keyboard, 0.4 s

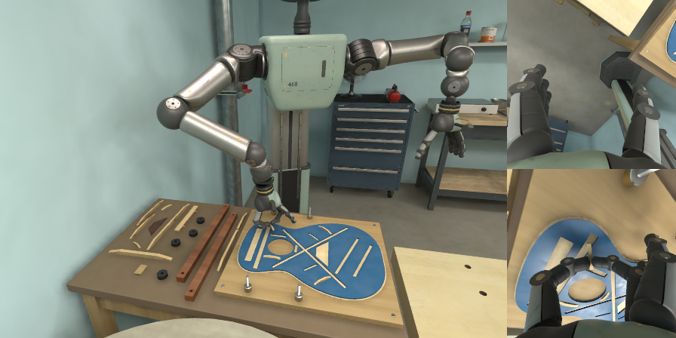R 45 627 902, 13 99 6, 91 -14 40, 0, tips 0 -11 129, 23 83 143, 0 7 131, -23 82 143. L 644 394 982, 1 100 1, -98 1 -17, 126, tips 0 76 145, 23 -74 147, 0 -74 147, -23 -74 147. Base. Camera 670, -1 41 91, 100 3 0

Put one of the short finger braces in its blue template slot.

R> d80 f1 s31 k1 q6 j1 x1
